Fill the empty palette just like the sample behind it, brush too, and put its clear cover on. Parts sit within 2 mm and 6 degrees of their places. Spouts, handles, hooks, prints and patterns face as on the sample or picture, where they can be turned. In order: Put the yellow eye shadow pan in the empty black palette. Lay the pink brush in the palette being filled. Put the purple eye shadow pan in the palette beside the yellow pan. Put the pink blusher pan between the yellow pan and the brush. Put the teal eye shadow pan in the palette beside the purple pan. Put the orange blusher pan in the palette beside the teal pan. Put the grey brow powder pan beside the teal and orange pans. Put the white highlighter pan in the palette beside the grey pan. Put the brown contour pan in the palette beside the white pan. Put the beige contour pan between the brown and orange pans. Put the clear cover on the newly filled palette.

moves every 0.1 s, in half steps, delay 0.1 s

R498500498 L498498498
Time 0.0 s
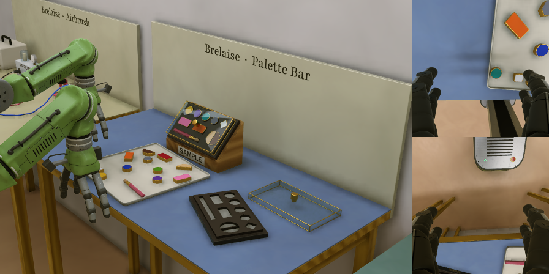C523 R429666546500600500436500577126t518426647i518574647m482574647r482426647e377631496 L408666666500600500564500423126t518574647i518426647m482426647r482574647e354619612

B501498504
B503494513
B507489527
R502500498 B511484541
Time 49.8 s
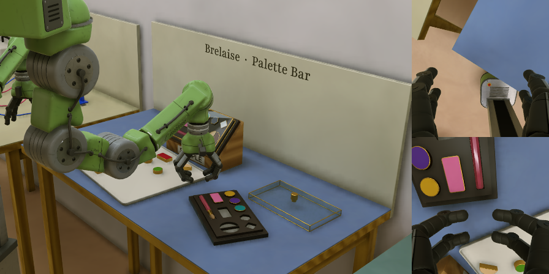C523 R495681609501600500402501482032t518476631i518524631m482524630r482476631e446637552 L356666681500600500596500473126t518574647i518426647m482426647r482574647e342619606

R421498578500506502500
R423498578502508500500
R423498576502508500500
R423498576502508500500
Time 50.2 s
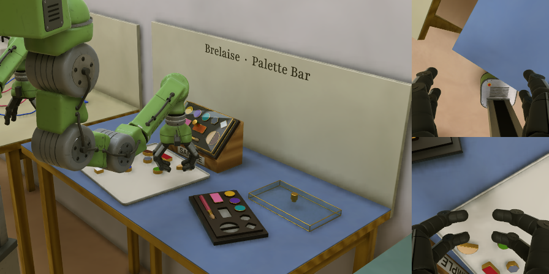C523 R479681626501600499401500488032t518476631i518524631m482524630r482476631e443637560 L356666681500600500596500473126t518574647i518426647m482426647r482574647e342619606

R421498576502508500500
R421498576502508500500
R423498576502508502500
R423498576502508502500
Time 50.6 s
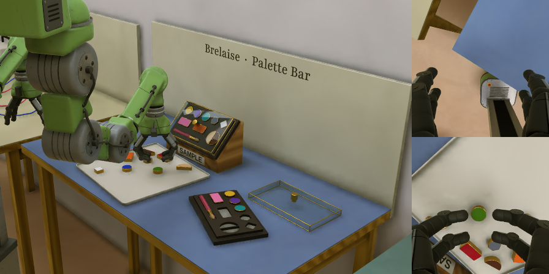C523 R462681642501600499400501494032t518476631i518524631m482524630r482476631e440636571 L356666681500600500596500473126t518574647i518426647m482426647r482574647e342619606

R428500573502506500500
R432502568502506500500
R442506557504506501500
R456510545504504501500
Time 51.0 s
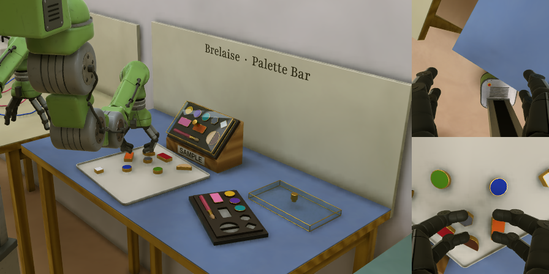C523 R447682658501600499400501499032t518476631i518524631m482524630r482476631e435632583 L356666681500600500596500473126t518574647i518426647m482426647r482574647e342619606

R472514527502502500500
R488514513502502500500
R496510503
hold
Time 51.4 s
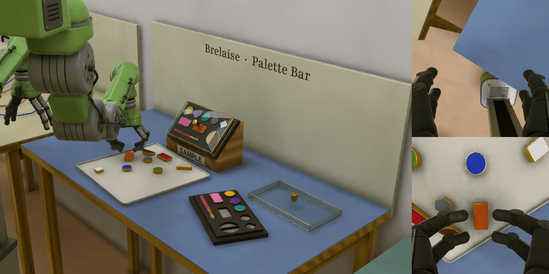C523 R440685666501600499400501501032t518476631i518524631m482524630r482476631e432630589 L356666681500600500596500473126t518574647i518426647m482426647r482574647e342619606

hold
hold
R501512496
R501524496
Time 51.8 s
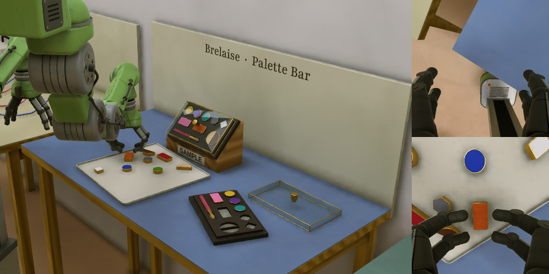C523 R440685666501600500400501501032t518476631i518524631m482524630r482476631e432630589 L356666681500600500596500473126t518574647i518426647m482426647r482574647e342619606

R500526498
R502518498
R500508498
hold
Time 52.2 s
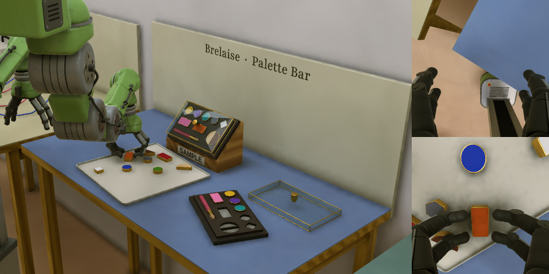C523 R440690666500600500400500501032t518476631i518524631m482524630r482476631e432632589 L356666681500600500596500473126t518574647i518426647m482426647r482574647e342619606

hold
R501498496
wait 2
R500500498t500505500i500495500m500495500r500505500
hold
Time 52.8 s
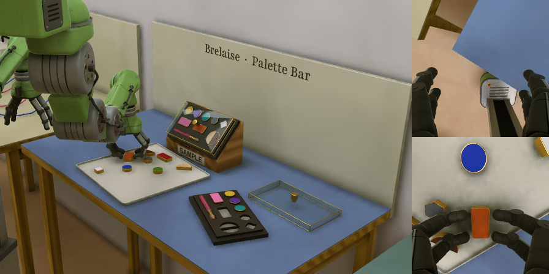C523 R440690666501600500400501501032t518476631i518524631m482524630r482476631e432632588 L356666681500600500596500473126t518574647i518426647m482426647r482574647e342619606

Ri500495500m500495500r500505500
Rt500503500i500495500m500495500r500505500
Rt500497500i500498500m500495500r500505500
Rt500499499i500498499m500498499r500502499
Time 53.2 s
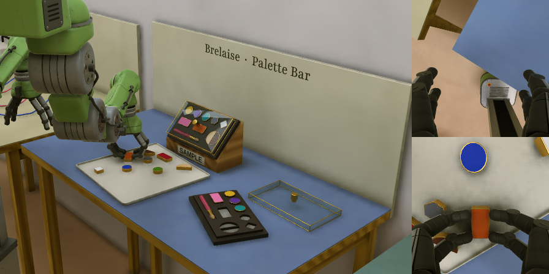C523 R440691666501600500400501501023t518481631i518520631m482519631r482481631e432632588 L356666681500600500596500473126t518574647i518426647m482426647r482574647e342619606

Rt500501498i500495497m500495497r500505497
Rr500505497
hold
R501496496t500502499i500495498m500494498r500507497
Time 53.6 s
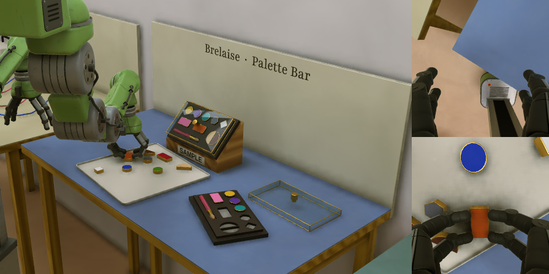C523 R440690666501600500400501501021t518480630i518518630m482518630r482481631e432632588 L356666681500600500596500473126t518574647i518426647m482426647r482574647e342619606

R501480496t500503499i500494498m500494497
R505460493500498500500t500504498i500493497m500493496r500508496
R524452471500496500500m500492496r500509496
R544460443500494502500i500492496m500491496r500510495
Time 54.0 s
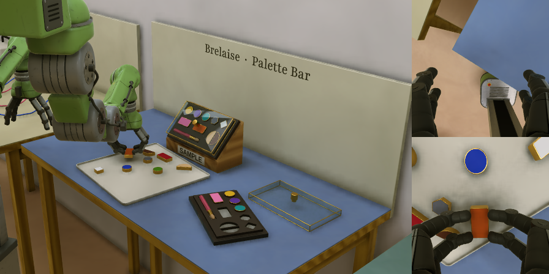C523 R440685665501600500400501500021t518480630i518518630m482518630r482481631e433631588 L356666681500600500596500473126t518574647i518426647m482426647r482574647e342619606

R558476425500494502500t500505497i500491495m500490495r500511494
R568488416498492500500t500506497i500490495m500489495r500512494
R572496413498492500500i500489495r500513494
R570498413498492500500i500489494m500488494
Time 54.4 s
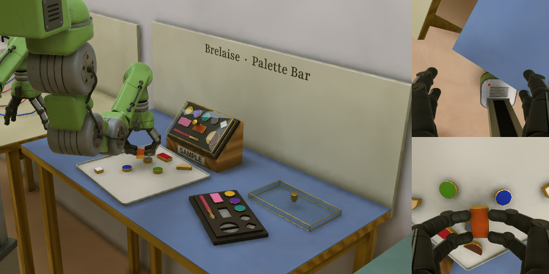C523 R453681650500600501400500495021t518481630i518518630m482518630r482481631e437635577 L356666681500600500596500473126t518574647i518426647m482426647r482574647e342619606

R570500413498492500500t500507496
R570500413498492500500
R570500413498492500500
R572500413498492498500
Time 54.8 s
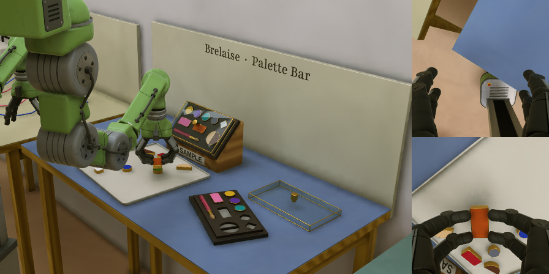C523 R468681632500600501401500490021t518481630i518518630m482518630r482481631e440639563 L356666681500600500596500473126t518574647i518426647m482426647r482574647e342619606

R570500413498492500500
R570500413498492500500
R570500413498492500500
R570500413498492498500
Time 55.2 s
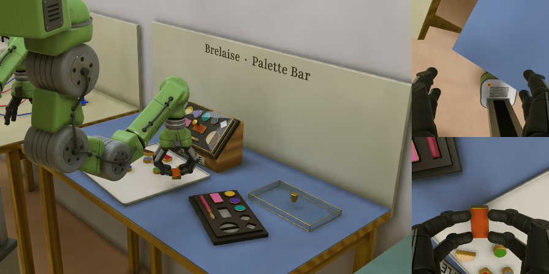C523 R482681614499600501401500484021t518481630i518518630m482518630r482481631e442639552 L356666681500600500596500473126t518574647i518426647m482426647r482574647e342619606

R570500413498492498500
R570500413498492500500
R568500414498492500500
R568500414498492500500
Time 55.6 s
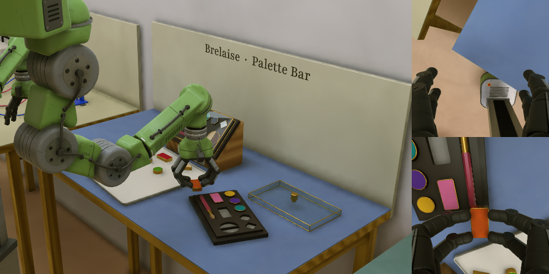C523 R497681596499600501402500478021t518481630i518518630m482518630r482481631e443639545 L356666681500600500596500473126t518574647i518426647m482426647r482574647e342619606

R565500418500492498500
R561502423500494498500
R549506436498494498500
R539508451
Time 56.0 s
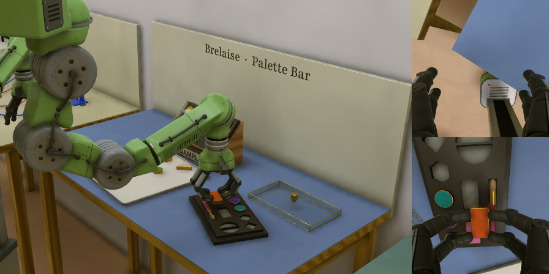C523 R511681580499600501404500473021t518481630i518518630m482518630r482481631e446638541 L356666681500600500596500473126t518574647i518426647m482426647r482574647e342619606

R527510467
R515512480500498500500
R505508491
hold
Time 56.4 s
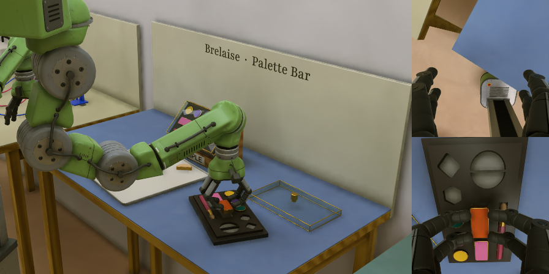C523 R516684573499600501404500471021t518481630i518518630m482518630r482481631e448638539 L356666681500600500596500473126t518574647i518426647m482426647r482574647e342619606

hold
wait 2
R496500497
R494500499
R496498499
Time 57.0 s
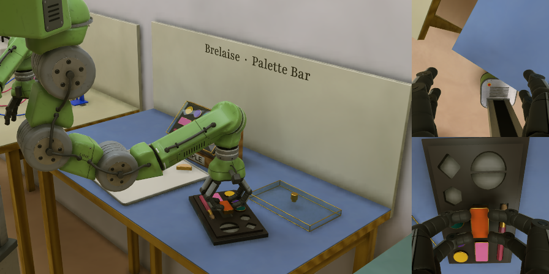C523 R516684573500600500404500471021t518481630i518518630m482518630r482481631e448638539 L356666681500600500596500473126t518574647i518426647m482426647r482574647e342619606

hold
hold
hold
R498502498
R498508500500502500500
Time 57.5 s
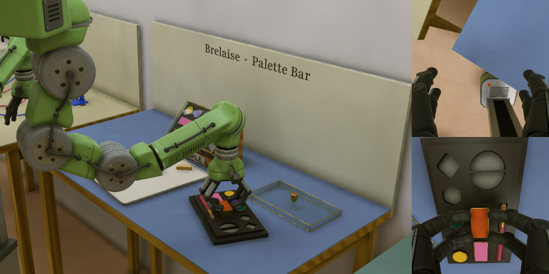C523 R515684573500600500404500471021t518481630i518518630m482518630r482481631e448638539 L356666681500600500596500473126t518574647i518426647m482426647r482574647e342619606

R498510500
R498510500
R498510498
R498512498
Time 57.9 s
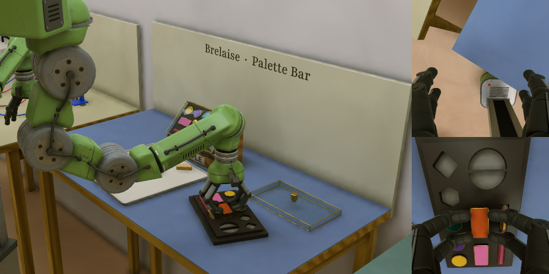C523 R515687574500600500404500472021t518481630i518518630m482518630r482481631e448639539 L356666681500600500596500473126t518574647i518426647m482426647r482574647e342619606

hold
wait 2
Rt500503498i500494497m500494497r500507497
R498496498t500501500i500499500m500499500r500501500
Rt500499500i500501500m500501500r500499500
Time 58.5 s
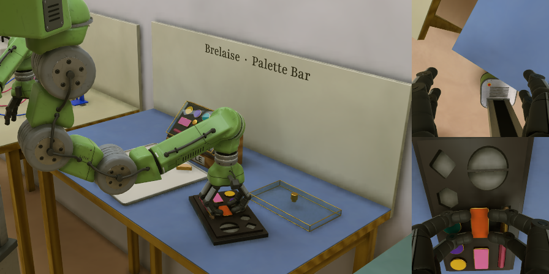C523 R515688574500600500404500472021t518480630i518518630m482518630r482481631e448640539 L356666681500600500596500473126t518574647i518426647m482426647r482574647e342619606

R498494500t500498500i500502500m500502500r500498500
R496480503t500497500i500503500m500503500r500497500
R488466513500502500500t500495500i500506500m500506500r500494500
R469466536500508500500
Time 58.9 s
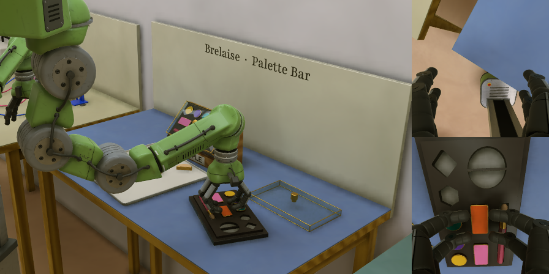C523 R515685574500600500404500472026t518478630i518520630m482520630r482479631e448640539 L356666681500600500596500473126t518574647i518426647m482426647r482574647e342619606

R451476562500512500500i500504500m500504500
R437486580500514500500
R432494588500514500500
R431498590500516500500
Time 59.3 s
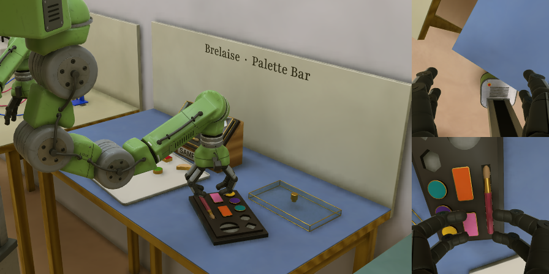C523 R504681588500600500402500481034t518475630i518524630m482525630r482475631e446638542 L356666681500600500596500473126t518574647i518426647m482426647r482574647e342619606

R431498590502516500500
R431498590502516500500
R430500587502516502500
R430498589502516502500
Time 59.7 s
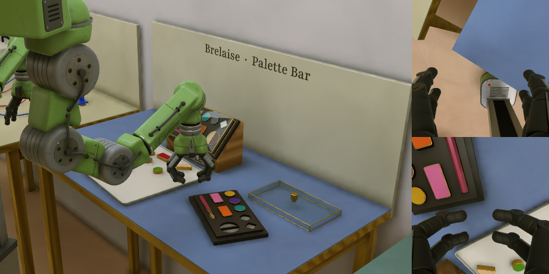C523 R490681607501600499400501492034t518475630i518524630m482525630r482475631e444640548 L356666681500600500596500473126t518574647i518426647m482426647r482574647e342619606

R431498590502516500500
R431498590502516500500
R432498588502514500500e495490556
R432498588502514500500
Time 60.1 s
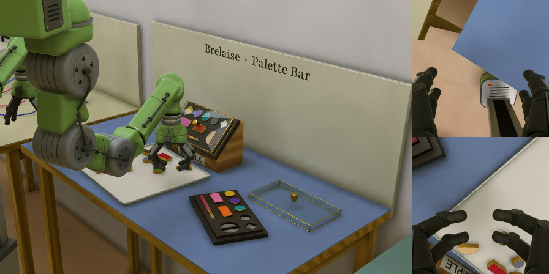C523 R476681627501600499400501504034t518475630i518524630m482525630r482475631e443640559 L356666681500600500596500473126t518574647i518426647m482426647r482574647e342619606

R434498588502516500500
R436500584502516502500
R439502581502514502500
R449510566502512500500
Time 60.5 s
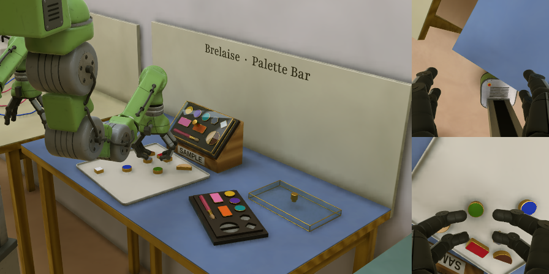C523 R462681645500600499401500515034t518475630i518524630m482525630r482475631e441637572 L356666681500600500596500473126t518574647i518426647m482426647r482574647e342619606

R461516551504508501500
R476520531504506501500
R488518515
R497512504502502500500
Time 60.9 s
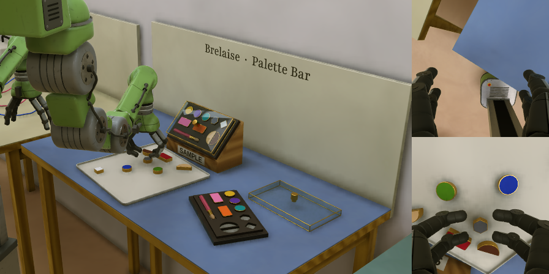C523 R454685655500600500402501521034t518475630i518524630m482525630r482475631e438635580 L356666681500600500596500473126t518574647i518426647m482426647r482574647e342619606

hold
hold
hold
hold
hold
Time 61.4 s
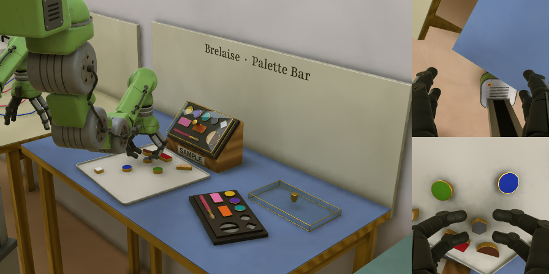C523 R454686656500600500402500522034t518475630i518524630m482525630r482475631e438636581 L356666681500600500596500473126t518574647i518426647m482426647r482574647e342619606

R501498496
R503498496
hold
hold
hold
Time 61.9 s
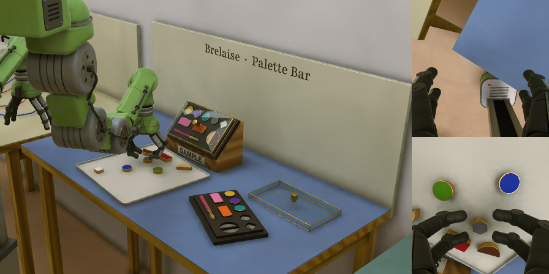C523 R454686656500600500402500522034t518475630i518524630m482525630r482475631e438636580 L356666681500600500596500473126t518574647i518426647m482426647r482574647e342619606

R500510498
R500522498500498500500
R501524496
R499518496
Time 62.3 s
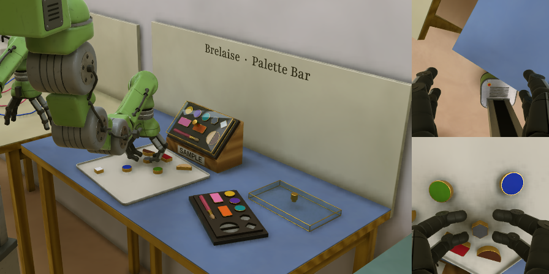C523 R454689656500600500402500521034t518475630i518524630m482525630r482475631e438637580 L356666681500600500596500473126t518574647i518426647m482426647r482574647e342619606

R498510498
R500502498
hold
hold
R500500498t500504500i500498500m500497500r500503499
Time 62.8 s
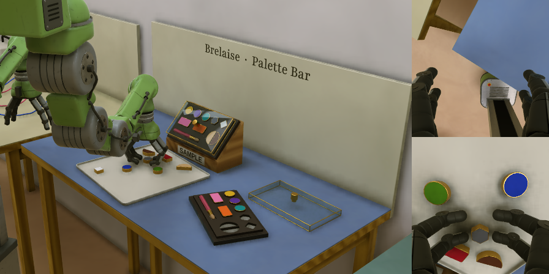C523 R454691656500600500402500521034t518475630i518524630m482525630r482475631e438638580 L356666681500600500596500473126t518574647i518426647m482426647r482574647e342619606

Rt500506500i500495500m500495500r500505499
R498500498r500505500
Ri500495500m500495500r500505500
Rt500502500i500496500m500496500r500505500
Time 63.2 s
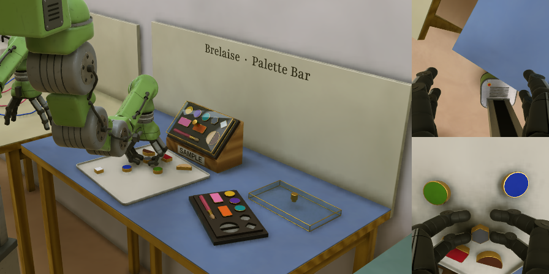C523 R454692656500600500402500521024t518480630i518520630m482521630r482479630e438638580 L356666681500600500596500473126t518574647i518426647m482426647r482574647e342619606

Rm500499500r500499500
Rt500502501m500501500r500499500
Rt500499499i500498499m500497498r500503498
Rt500500498i500496498m500494497r500507497
R501496496t500500498
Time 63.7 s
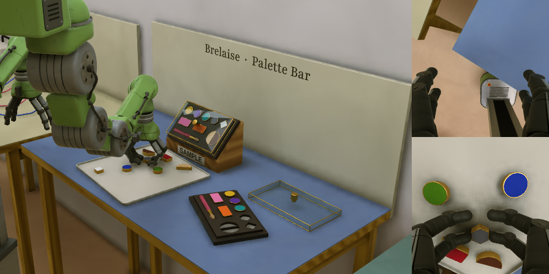C523 R454692656500600500402500521019t518482630i518517630m482520630r482479630e438638580 L356666681500600500596500473126t518574647i518426647m482426647r482574647e342619606

R501476496t500502500i500496499m500493498r500507498
R505456493
R522450473500496500500t500501500
R541456447500490500500
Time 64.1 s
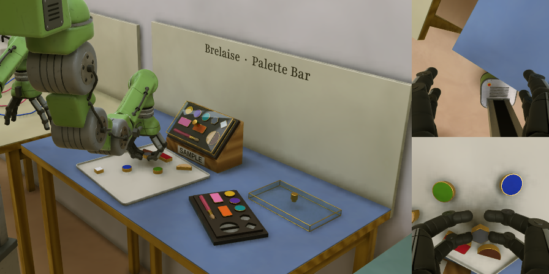C523 R455686655500600500402500520013t518483629i518513628m482519630r482480630e438637580 L356666681500600500596500473126t518574647i518426647m482426647r482574647e342619606

R556472427500488500500
R568486416498488500500
R570496411498486500500
R570498413498486500500
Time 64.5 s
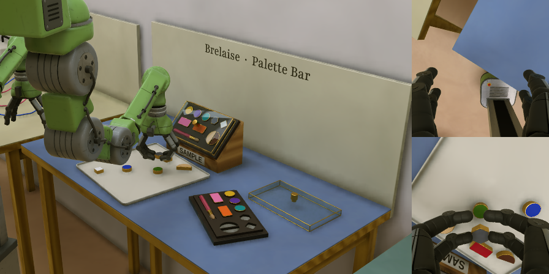C523 R467681640500600501401500512013t518483629i518512628m482519631r482480630e441638570 L356666681500600500596500473126t518574647i518426647m482426647r482574647e342619606

R570500411498486500500
R570500413498488500500
R570500411498488500500
R570500413498486500500
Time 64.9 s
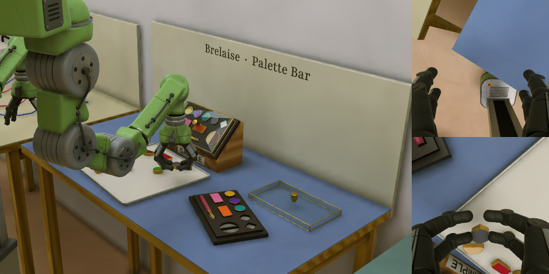C523 R482681621500600501400500503013t518483629i518512628m482519631r482480630e444640558 L356666681500600500596500473126t518574647i518426647m482426647r482574647e342619606

R570500413498486500500
R568500412498488500500
R568500412498488498500
R568500412498486498500
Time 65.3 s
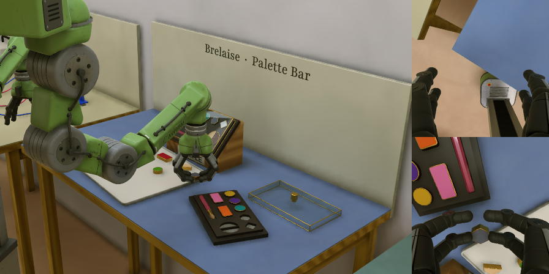C523 R497681603499600501400499493013t518483629i518512628m482519631r482480630e446640550 L356666681500600500596500473126t518574647i518426647m482426647r482574647e342619606

R568498414498486500500
R568498414500488500500
R570498413500488498500
R568500414498488498500
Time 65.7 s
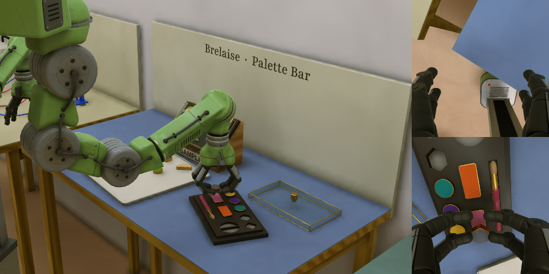C523 R512681585499600501401500483013t518483629i518512628m482519631r482480630e449638544 L356666681500600500596500473126t518574647i518426647m482426647r482574647e342619606

R565500418498488500500
R561502423498488500500
R551508436498490498500
R537514450500492498500
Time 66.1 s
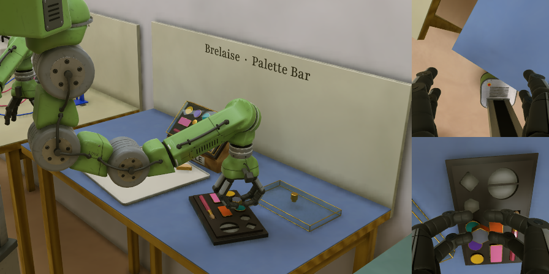C523 R525682568499600500403499475013t518483629i518512628m482519631r482480630e455636541 L356666681500600500596500473126t518574647i518426647m482426647r482574647e342619606

R523516467
R511514481500498498500
R503508492498498498500
hold
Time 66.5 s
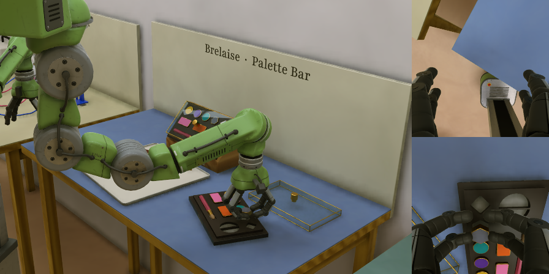C523 R530685562500600500404500472013t518483629i518512628m482519631r482480630e458637539 L356666681500600500596500473126t518574647i518426647m482426647r482574647e342619606

hold
hold
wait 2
R496500499
hold
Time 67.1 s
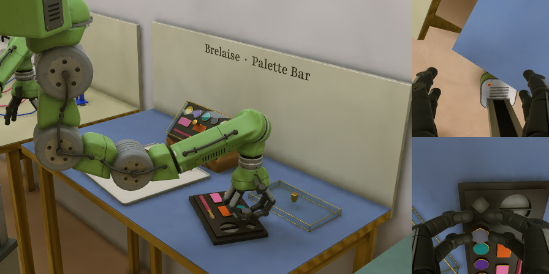C523 R530685563500600500404500471013t518483629i518512628m482519631r482480630e458637539 L356666681500600500596500473126t518574647i518426647m482426647r482574647e342619606

R496498499
hold
hold
hold
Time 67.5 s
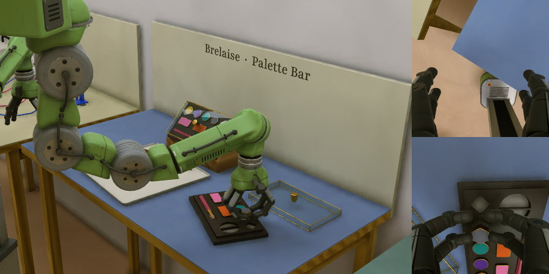C523 R530685563500600500404500471013t518483629i518512628m482519631r482480630e458637539 L356666681500600500596500473126t518574647i518426647m482426647r482574647e342619606

R498504498
R498508498
R498510500
R498508500
R498508500
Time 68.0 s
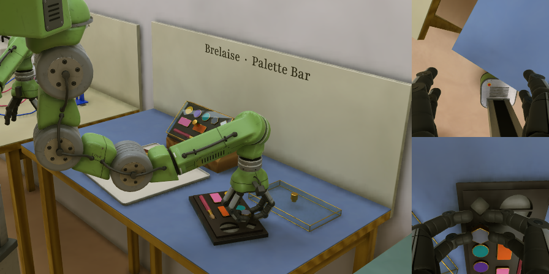C523 R530687563500600500404500471013t518483629i518512628m482519631r482480630e458638539 L356666681500600500596500473126t518574647i518426647m482426647r482574647e342619606

R498506498
hold
hold
hold
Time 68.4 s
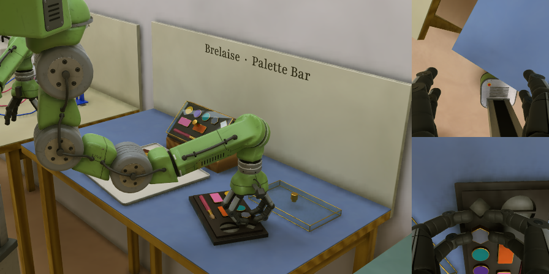C523 R530688563500600500404500471013t518483629i518512628m482519631r482480630e457639539 L356666681500600500596500473126t518574647i518426647m482426647r482574647e342619606

Rt500499500i500501500m500495498r500505498
R498496500t500496501i500506501m500500499r500501499
Rt500492502i500512502m500505500r500496500
R498494500t500492502i500513502m500507500r500494500
R494480501m500507500r500494500
R487466508m500504500
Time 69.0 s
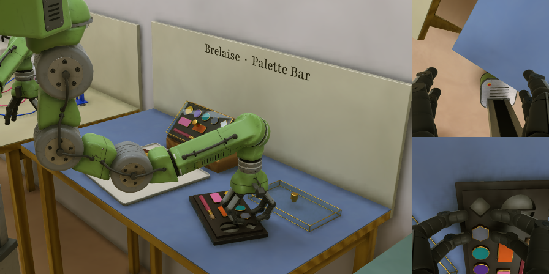C523 R530688563500600500404500471032t518475631i518523630m482524631r482476630e457639539 L356666681500600500596500473126t518574647i518426647m482426647r482574647e342619606

R464464527500496500500
R441472549500494500500
R425484565500492502500e458494509 Le500502502
R420492570500490502500
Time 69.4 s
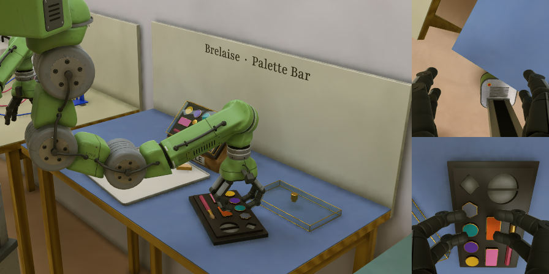C523 R521681570501600500405501469036t518474631i518526630m482526631r482474630e453637540 L356666681500600500596500473126t518574647i518426647m482426647r482574647e342619606

R418498572500490500500
R418500572502492500500
R418500572502492502500
R416500571502490502500
